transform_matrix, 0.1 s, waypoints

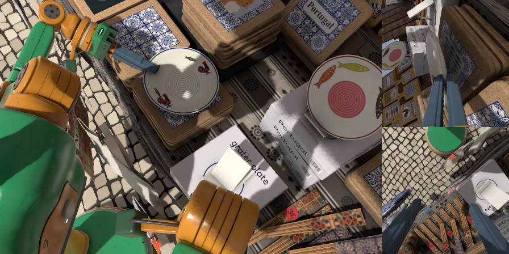R 328 27 1072, 0 0 -100, 0 100 0, 80. L 146 396 896, 91 -10 -41, -40 4 -91, 5. Camera 310 -27 1600, -6 40 -92, 98 20 2
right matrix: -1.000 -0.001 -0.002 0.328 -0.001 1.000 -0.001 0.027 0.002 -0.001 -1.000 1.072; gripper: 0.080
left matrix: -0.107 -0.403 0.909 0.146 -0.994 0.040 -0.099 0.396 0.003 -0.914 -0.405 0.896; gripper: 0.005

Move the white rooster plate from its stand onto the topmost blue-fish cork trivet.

right matrix: -1.000 -0.001 -0.001 0.328 -0.001 1.000 0.000 0.027 0.001 0.000 -1.000 1.072
left matrix: -0.107 -0.399 0.911 0.149 -0.994 0.040 -0.099 0.390 0.003 -0.916 -0.401 0.883; gripper: 0.000
